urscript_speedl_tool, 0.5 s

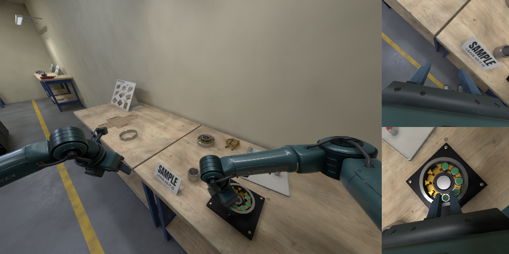R 142 459 279, 42 90 15, 35 0 -94, 19. L -266 366 329, 8 90 43, 99 -1 -16, 68. Base. Head -1 29. Camera 514, 0 49 87, 100 0 0

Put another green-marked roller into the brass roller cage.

speedl(in_tool([-0.001, 0.000, 0.001, 0.00, 0.00, 0.00]), a=5) # right
rq_move(176) # right
speedl(in_tool([0.000, 0.000, 0.000, 0.00, 0.00, 0.00]), a=5) # left
rq_move(97) # left
set_base([0.000, 0.000, 0.000])
set_head([0.00, 0.00])
